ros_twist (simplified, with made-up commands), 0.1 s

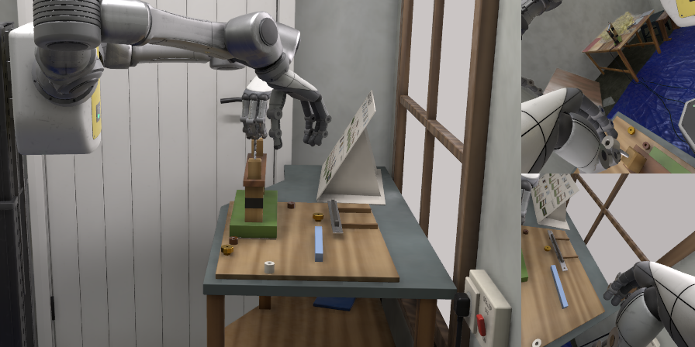R 524 -397 305, 0 0 -100, 90 43 0, 62, tips 12 12 134, 25 90 135, 7 90 136, -11 90 132. L 491 -107 263, -1 -3 -100, 54 84 -3, 13, tips 16 -36 134, 25 -64 135, 6 -65 135, -11 -60 131. Camera 232 -1849 609, 15 96 -25, 99 -15 1

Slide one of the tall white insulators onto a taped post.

right_twist: {linear: {x: 0.000, y: 0.000, z: 0.000}, angular: {x: 0.00, y: 0.00, z: 0.00}}
right_gripper: {position: 0.062}
right_thumb: {thumb_x: 0.000, thumb_y: 0.000, thumb_z: 0.000}
right_index: {index_x: 0.000, index_y: 0.000, index_z: 0.000}
right_middle: {middle_x: 0.000, middle_y: 0.000, middle_z: 0.000}
right_ring: {ring_x: 0.000, ring_y: 0.000, ring_z: 0.000}
left_twist: {linear: {x: 0.001, y: 0.001, z: -0.030}, angular: {x: 0.00, y: 0.00, z: 0.00}}
left_gripper: {position: 0.000}
left_thumb: {thumb_x: -0.011, thumb_y: 0.022, thumb_z: 0.014}
left_index: {index_x: 0.009, index_y: -0.025, index_z: 0.015}
left_middle: {middle_x: 0.000, middle_y: 0.000, middle_z: 0.000}
left_ring: {ring_x: 0.000, ring_y: 0.000, ring_z: 0.000}
